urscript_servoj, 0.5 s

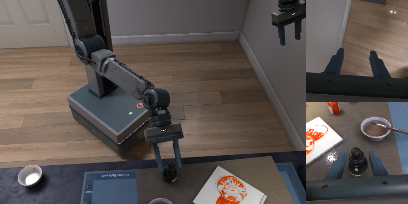R joints 32 10 61 -28 -45 45, 803 -449 77, 68 -48 -55, -58 -82 0, 46. L joints 57 -3 51 -6 -86 144, 851 222 212, 36 7 -93, -55 -79 -27, 50. Torso joints 772. Camera 1050 -802 793, -46 52 -72, 75 66 -1
servoj([0.5504, 0.1799, 1.0571, -0.4806, -0.7940, 0.7869]) # right
rq_move(149) # right
servoj([0.9863, -0.0483, 0.8841, -0.1063, -1.5052, 2.5186]) # left
rq_move(139) # left
set_torso([0.772])

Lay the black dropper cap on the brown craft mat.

servoj([0.5513, 0.1801, 1.0575, -0.4778, -0.7966, 0.7840]) # right
rq_move(211) # right
